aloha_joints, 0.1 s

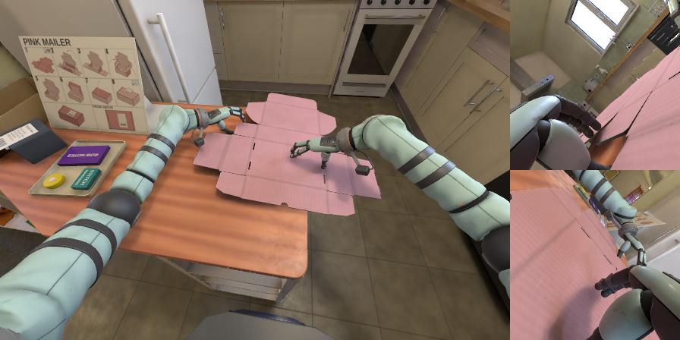R joints 63 43 -40 84 109 -65 -28, 602 -76 818, 15 21 -97, 19 95 24, 81, tips 13 -11 103, 18 89 104, 3 90 105. L joints 59 32 -12 56 109 -58 -46, 726 170 831, 36 -45 -82, -52 64 -57, 48, tips 13 -9 105, 18 -69 106, 4 -70 105. Torso joints 158. Base. Head 9 38. Camera 203 13 1262, 61 12 -79, 14 -99 -4
[1.026, 0.555, -0.205, 0.984, 1.908, -1.015, -0.808, 0.60, 0.013, -0.009, 0.105, 0.018, -0.069, 0.106, 0.004, -0.070, 0.105, 1.101, 0.750, -0.706, 1.459, 1.897, -1.138, -0.491, 1.00, 0.013, -0.011, 0.103, 0.018, 0.089, 0.104, 0.003, 0.090, 0.105, 0.158, 0.000, 0.000, 0.000, 0.149, 0.663]

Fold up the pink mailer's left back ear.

[1.059, 0.519, -0.220, 0.950, 1.877, -0.987, -0.812, 0.60, 0.013, -0.010, 0.105, 0.018, -0.069, 0.106, 0.004, -0.070, 0.105, 1.122, 0.751, -0.727, 1.458, 1.881, -1.153, -0.459, 1.00, 0.013, -0.009, 0.104, 0.018, 0.089, 0.104, 0.003, 0.090, 0.105, 0.157, 0.000, 0.000, 0.000, 0.149, 0.663]
